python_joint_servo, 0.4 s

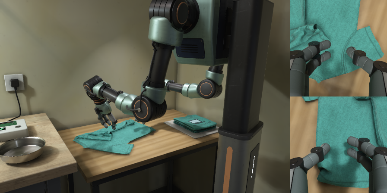R joints 2 -7 90 27 -87 -1, 450 -62 77, 8 57 -82, 100 -2 8, 30, tips 0 -24 145, 12 23 147, -12 23 147. L joints 6 3 96 26 -99 3, 456 159 107, 3 -40 -92, -100 2 -5, 28, tips 0 23 145, 12 -22 147, -12 -22 147. Torso joints 813. Base. Camera -364 858 520, 63 -74 -24, -76 -65 1
right.servo_j([0.043, -0.124, 1.570, 0.479, -1.525, -0.011])
right.gripper.move(0.030)
right.move_thumb(0.000, -0.024, 0.145)
right.move_index(0.012, 0.023, 0.147)
right.move_middle(-0.012, 0.023, 0.147)
left.servo_j([0.099, 0.044, 1.682, 0.456, -1.725, 0.049])
left.gripper.move(0.028)
left.move_thumb(0.000, 0.023, 0.145)
left.move_index(0.012, -0.022, 0.147)
left.move_middle(-0.012, -0.022, 0.147)
torso.move(0.813)
base.move(0.000, 0.000, 0.000)

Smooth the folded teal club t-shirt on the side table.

right.servo_j([0.013, -0.124, 1.643, 0.381, -1.595, 0.043])
right.move_index(0.012, 0.023, 0.146)
right.move_middle(-0.012, 0.022, 0.146)
left.servo_j([-0.043, 0.020, 1.814, 0.378, -1.745, 0.047])
